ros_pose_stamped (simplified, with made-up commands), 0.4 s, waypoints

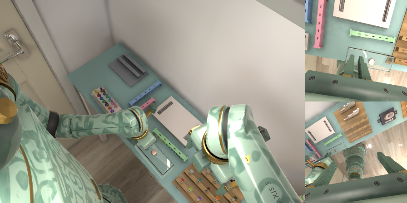R 397 -106 368, 0 0 -100, 0 -100 0, 110. L 353 112 100, 20 4 -98, 20 -98 1, 12. Base. Camera 211 -181 932, 25 43 -87, 88 -48 1
right_pose: {position: {x: 0.3973, y: -0.1064, z: 0.3676}, orientation: {x: 1.000, y: 0.000, z: -0.002, w: 0.000}}
right_gripper: {position: 0.1100}
left_pose: {position: {x: 0.3525, y: 0.1122, z: 0.0996}, orientation: {x: -0.989, y: -0.102, z: -0.104, w: 0.008}}
left_gripper: {position: 0.0117}
base: {forward: 0.0000, left: 0.0000, turn_left: 0.000}

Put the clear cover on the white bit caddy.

right_pose: {position: {x: 0.3975, y: -0.1070, z: 0.3675}, orientation: {x: 1.000, y: 0.000, z: -0.002, w: 0.000}}
left_pose: {position: {x: 0.3593, y: 0.0623, z: 0.0981}, orientation: {x: -0.989, y: -0.107, z: -0.104, w: 0.005}}
base: {forward: -0.0001, left: 0.0000, turn_left: 0.000}
